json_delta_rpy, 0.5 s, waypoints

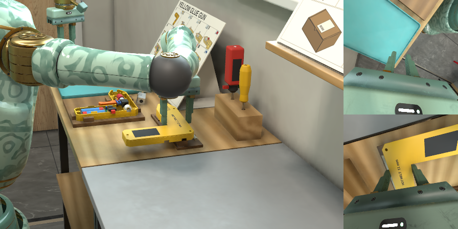R 496 -273 59, 0 0 -100, -95 31 0, 57. L 443 258 158, 0 1 -100, -100 1 0, 25. Base. Camera -344 -1389 616, 55 75 -36, 81 -59 2

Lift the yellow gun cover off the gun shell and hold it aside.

{"right": {"position": {"x": -0.2, "y": 1.6, "z": 0.0}, "rotation": {"roll": -0.2, "pitch": -0.1, "yaw": 0.0}, "grip": 0.19}, "left": {"position": {"x": -0.7, "y": 1.3, "z": 0.4}, "rotation": {"roll": -0.1, "pitch": -0.1, "yaw": 0.0}}, "base": {"forward": -0.1, "left": -0.1, "turn_left": 0.0}}
